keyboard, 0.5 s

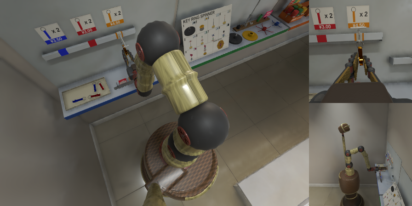R -171 628 658, -43 -6 90, 90 0 43, 16. Base. Camera 825, 0 89 45, 100 0 0

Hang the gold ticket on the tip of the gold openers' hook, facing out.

> d8 f1 s17 l1 z6
